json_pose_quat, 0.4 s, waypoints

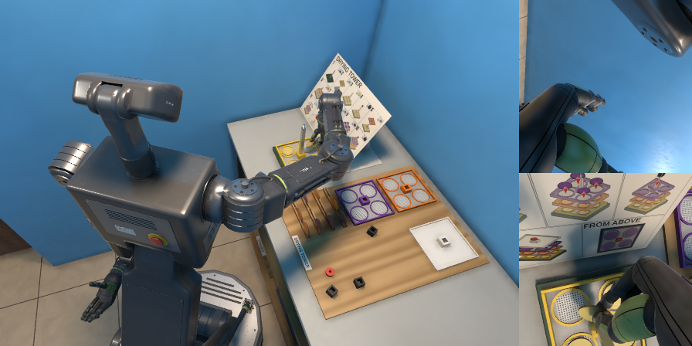R 611 -308 892, 14 60 -79, -15 -77 -62, 0, tips 15 38 124, 17 52 126, 7 45 63, -10 43 56, -22 42 50. L -144 284 701, -64 16 75, 77 15 62, 96, tips 15 12 123, 21 -106 124, 4 -106 125, -13 -107 122, -28 -104 102. Base. Camera -364 -386 1854, 61 19 -77, 29 -96 -1
{"right": {"position": [0.611, -0.308, 0.892], "rotation": [0.323, -0.941, 0.092, -0.041], "gripper": 0.000, "thumb": [0.015, 0.038, 0.124], "index": [0.017, 0.052, 0.126], "middle": [0.007, 0.045, 0.063], "ring": [-0.010, 0.043, 0.056], "little": [-0.022, 0.042, 0.050]}, "left": {"position": [-0.144, 0.284, 0.701], "rotation": [0.692, 0.168, -0.310, -0.630], "gripper": 0.096, "thumb": [0.015, 0.012, 0.123], "index": [0.021, -0.106, 0.124], "middle": [0.004, -0.106, 0.125], "ring": [-0.013, -0.107, 0.122], "little": [-0.028, -0.104, 0.102]}, "base": [0.000, 0.000, 0.000]}

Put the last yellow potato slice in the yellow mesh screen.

{"right": {"position": [0.632, -0.292, 0.881], "rotation": [0.356, -0.908, 0.205, -0.080], "thumb": [0.018, 0.050, 0.120], "index": [0.018, 0.039, 0.121], "ring": [-0.010, 0.043, 0.055]}, "left": {"rotation": [0.692, 0.166, -0.316, -0.628]}}
